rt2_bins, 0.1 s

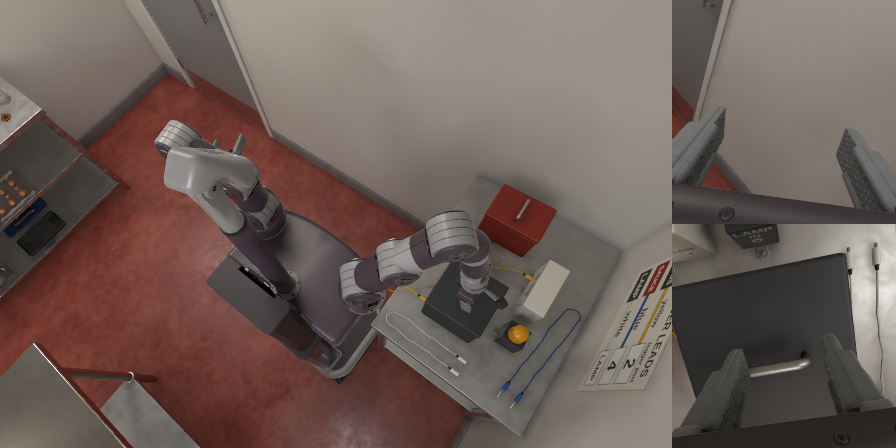R 257 -448 235, -1 -20 -98, -100 -2 1, 61. L 204 489 355, 83 50 -25, 56 -78 28, 94. Base. Camera -131 -384 1451, 26 32 -91, 61 -78 -10

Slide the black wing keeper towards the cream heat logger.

0 130 121 127 135 128 129 89 128 128 128 128 128 128 0 128 128 128
